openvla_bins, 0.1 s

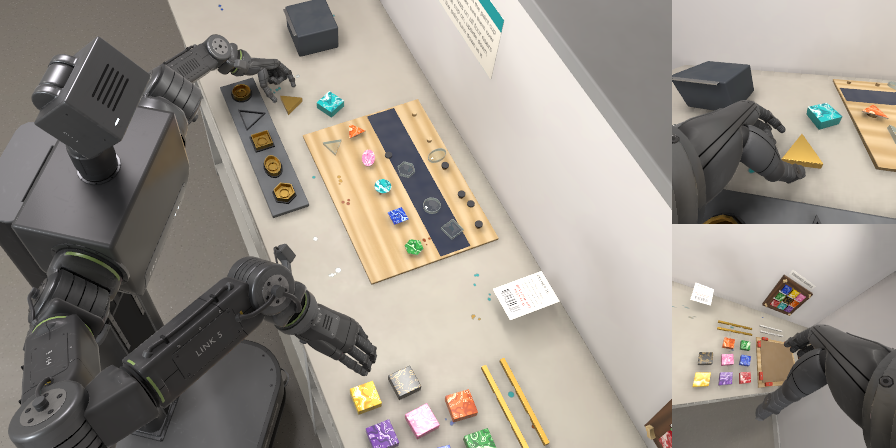R 2 180 1159, 1 52 85, 97 20 -14, 81, tips 13 -10 103, 18 89 104, 3 90 105, -11 90 102, -24 88 86. L -132 -334 1965, 50 77 40, -67 64 -38, 35, tips 13 -6 104, 13 -72 105, 5 -37 62, -8 -34 54, -18 -33 49. Base. Camera 1531, -2 -52 -85

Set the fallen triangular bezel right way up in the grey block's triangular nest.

128 128 128 128 128 128 255 128 128 128 128 128 128 128 128 128 128 128 128 128 128 128 130 127 127 138 124 138 116 128 128 128 128 128 128 128 128 128 128 128 128 128 128 128 128 128 128
